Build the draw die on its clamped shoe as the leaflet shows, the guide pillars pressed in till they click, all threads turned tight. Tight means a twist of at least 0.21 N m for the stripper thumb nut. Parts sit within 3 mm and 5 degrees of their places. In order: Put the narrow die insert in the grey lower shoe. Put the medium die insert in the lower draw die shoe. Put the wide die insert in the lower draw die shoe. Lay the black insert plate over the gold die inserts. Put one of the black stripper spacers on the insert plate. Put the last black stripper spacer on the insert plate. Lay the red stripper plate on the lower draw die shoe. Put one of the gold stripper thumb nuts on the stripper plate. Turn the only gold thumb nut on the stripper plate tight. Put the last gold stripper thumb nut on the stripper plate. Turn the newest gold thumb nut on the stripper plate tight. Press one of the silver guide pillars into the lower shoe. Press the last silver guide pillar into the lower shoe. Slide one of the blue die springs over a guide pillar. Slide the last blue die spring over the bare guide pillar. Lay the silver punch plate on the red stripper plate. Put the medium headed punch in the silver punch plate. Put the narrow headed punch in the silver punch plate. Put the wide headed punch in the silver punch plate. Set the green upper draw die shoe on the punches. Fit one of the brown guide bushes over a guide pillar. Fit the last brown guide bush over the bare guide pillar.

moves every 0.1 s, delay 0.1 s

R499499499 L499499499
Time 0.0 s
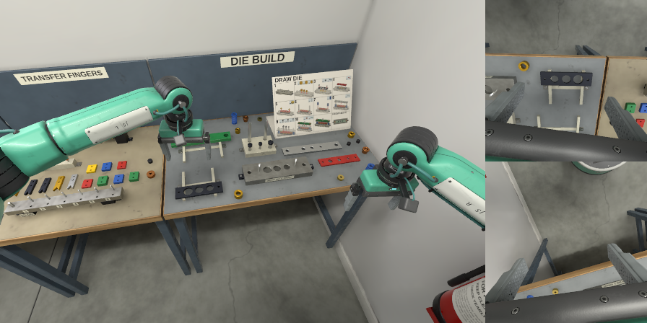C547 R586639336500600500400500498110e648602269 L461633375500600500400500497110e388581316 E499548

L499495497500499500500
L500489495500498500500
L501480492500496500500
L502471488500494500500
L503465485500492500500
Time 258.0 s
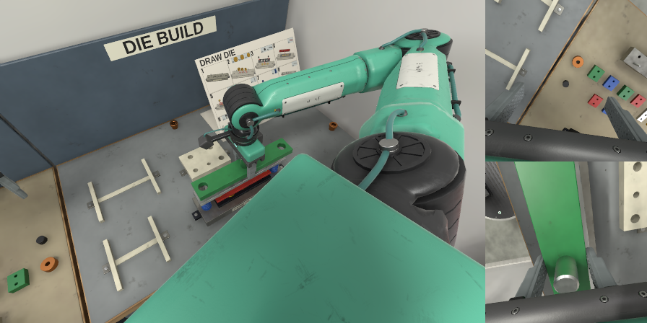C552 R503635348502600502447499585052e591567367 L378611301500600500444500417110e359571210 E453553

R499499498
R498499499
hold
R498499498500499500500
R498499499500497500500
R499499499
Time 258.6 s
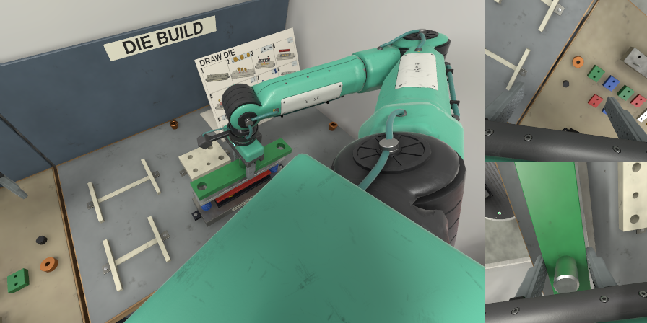C552 R502635348502600502446499584052e590568367 L378611301500600500444500417110e359571210 E453553

R501499498500499500500
hold
R502499498
R503499498500501499500
R504499497500503499500
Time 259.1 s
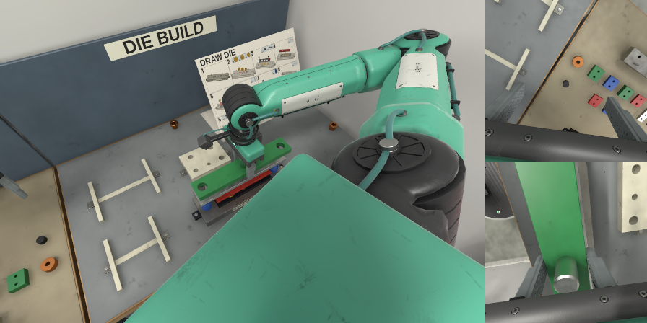C552 R503635348502600503446499584052e591567367 L378611300500600500444500417110e359571210 E453553

hold
R502499499500499499500
R501499500500496499500
hold
R499499498
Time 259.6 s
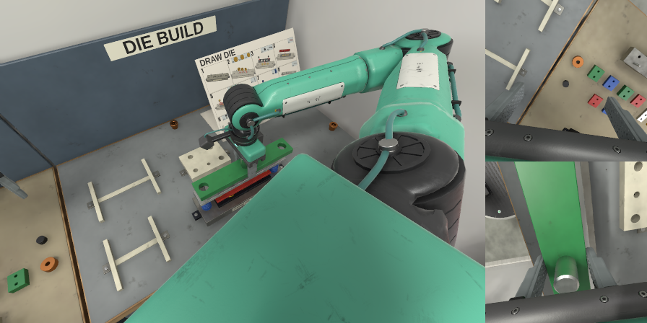C552 R503635348502600503445499584052e592567367 L378611301500600500444500417110e359571210 E453553

R498499497
R498499498
R497499498
R497499497500500500500
R497499498
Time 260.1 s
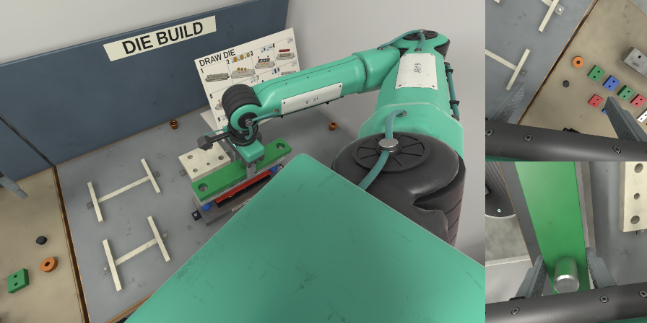C552 R502635348503600503445499584052e590568367 L378611301500600500444500417110e359571210 E453553

R498499499500502500500
R498499500500504500500
R500499500
R501499500500500500500
R502498499
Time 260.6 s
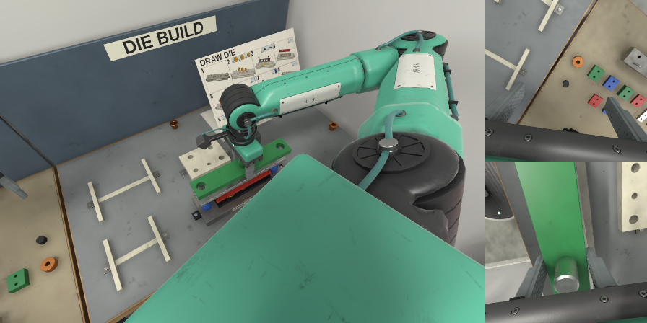C552 R502635348502600503447499585052e590568367 L378611301500600500444500417110e359571210 E453553

R503499499
R504499500500498500500
R504499500499497500500
R502499499499499500500
R501499498500503500500
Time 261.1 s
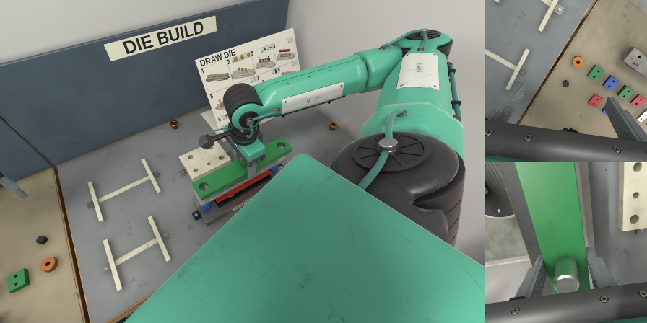C552 R503635349502600503445499584052e592567367 L378611301500600500444500417110e359571210 E453553

hold
hold
R500499498
R500499497
hold
R500499497
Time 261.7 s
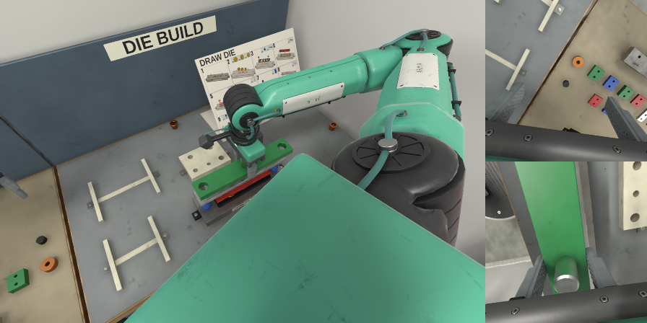C552 R503635348502600503447499585052e591567367 L378611301500600500444500417110e359571210 E453553

R499499496
hold
R498499496499499500500
R498499497499497500500
R498499497500497500500
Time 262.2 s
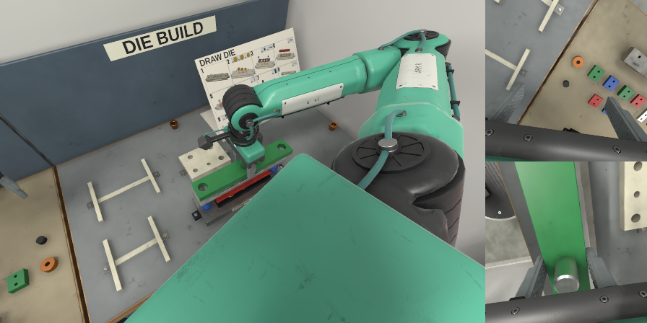C552 R503635347502600503446499584052e591568367 L378611301500600500444500417110e359571210 E453553

hold
R499499499
R499499500
R498499500
R498499500500500500500
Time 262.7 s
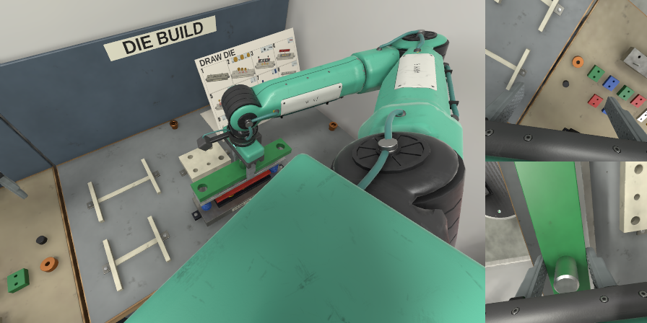C552 R502635348502600503445499584052e590568367 L378611301500600500444500417110e359571210 E453553

R498499501500501500500
R499499501500503500500
R500499501500503500500
R501498500500500500500
R501499499500498500500
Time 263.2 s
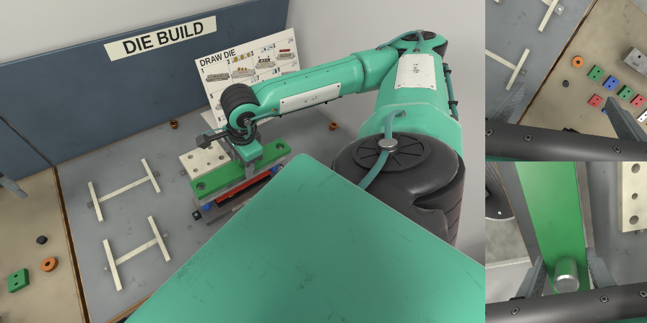C552 R502635348503600502447499585052e590568367 L378611301500600500444500417110e359571210 E453553

R502499499
R503499499500497500500
hold
hold
hold
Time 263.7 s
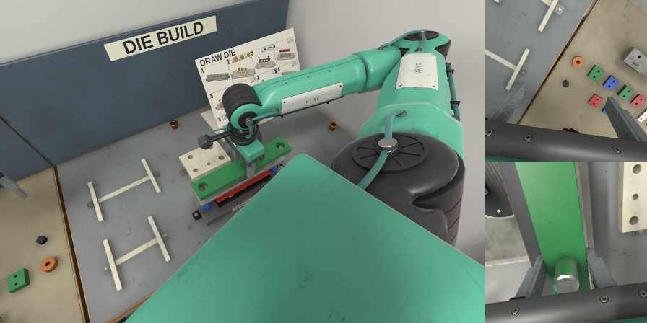C552 R503635348502600503445499583052e591568367 L378611301500600500444500417110e359571210 E453553

R501494499500501500500
R501491499500502500500
R500491499
hold
R500495498
hold
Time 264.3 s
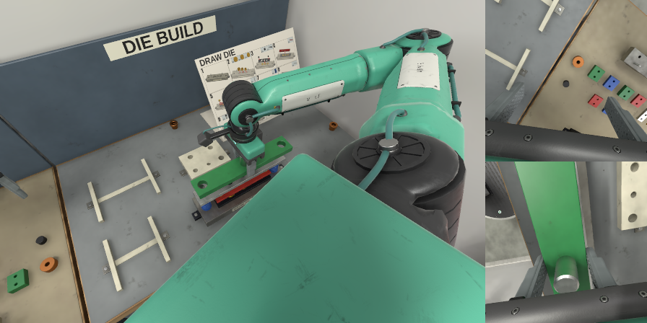C552 R503633348502600502446499584052e591567367 L378611300500600500444500417110e359571210 E453553

hold
R500498497
R500499496
R500500496
R500501497499500500500
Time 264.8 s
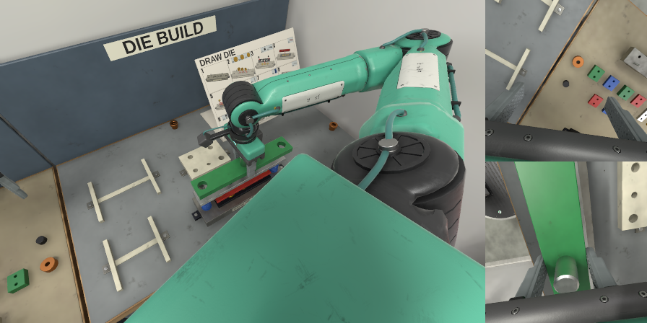C552 R503634348502600503446499584052e591568367 L378611300500600500444500417110e359571210 E453553

R500502498
R500502499
R500503498
R500506498
R500508498
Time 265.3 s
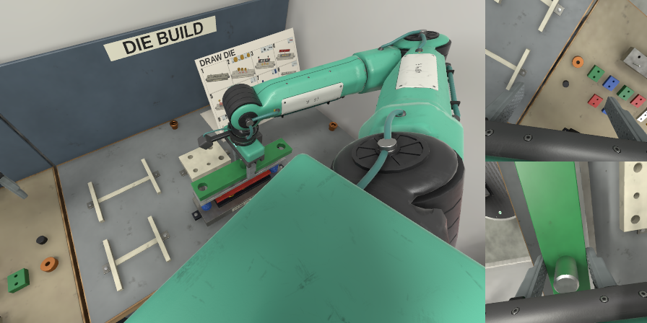C552 R502635348502600503446499584052e591568367 L378611301500600500444500417110e359571210 E453553

R500497499500500500500
R500497499499500499500
hold
hold
hold
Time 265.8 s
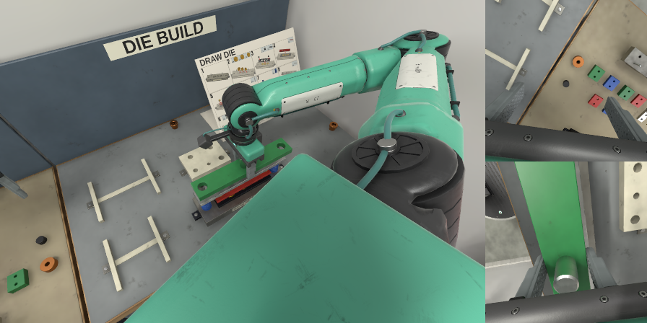C552 R503635348502600502446500584052e591568367 L378611300500600500444500417110e359571210 E453553

hold
R499495499
R498492502499499500500
R497492504
R497493505
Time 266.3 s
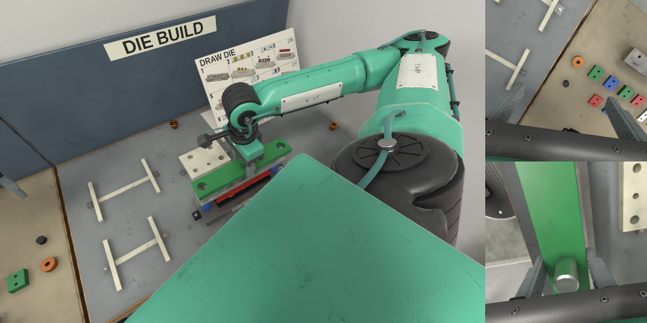C552 R502634349502600501446500584052e591568367 L378611300500600500444500417110e359571210 E453553

R497495503
R498496502
hold
hold
hold
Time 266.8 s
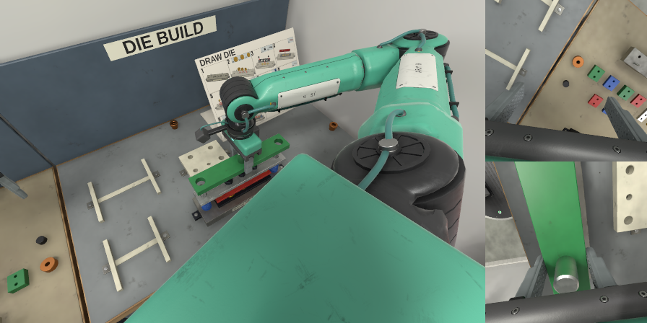C552 R501633351502600501446500584052e590568367 L378611300500600500444500417110e359571210 E453553

R500499499501501500500
R499503499
R499505499501500500500
R499505499
R500506498
R500508498
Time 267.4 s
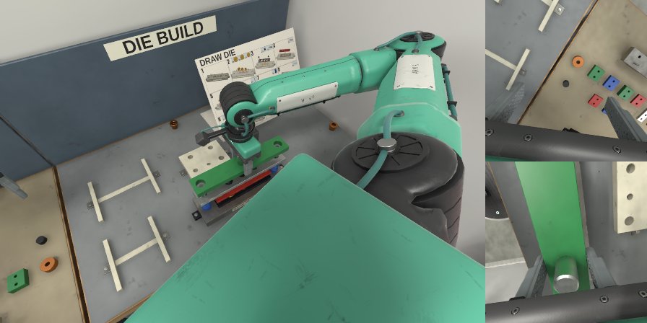C552 R501637351502600502446499584052e590569367 L378611300500600500444500417110e359571210 E453553

R500509498
R500510498
R500510499
R501509498
R500507498
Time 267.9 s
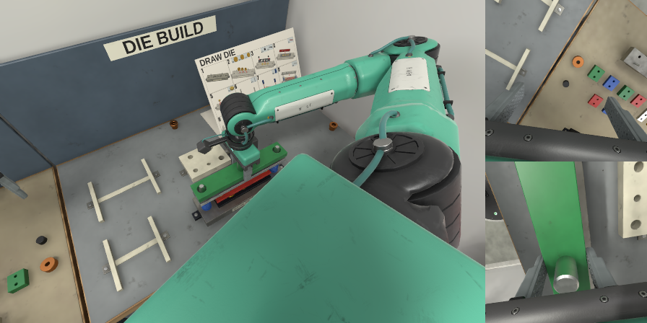C552 R501644351502600502446499584052e589572367 L378611300500600500444500417110e359571210 E453553

R500504498
R500501499
hold
hold
R500501499500500500510
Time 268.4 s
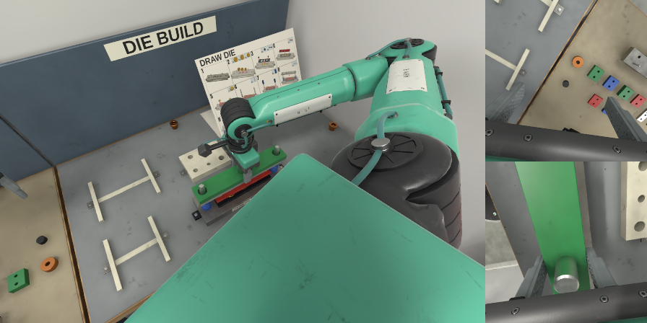C552 R501646351502600502446500584052e588572368 L378611301500600500444500417110e359571210 E453553

R500498499500500500509
R500491499
R501482499
R506478502501500500500
R513477508501500499489
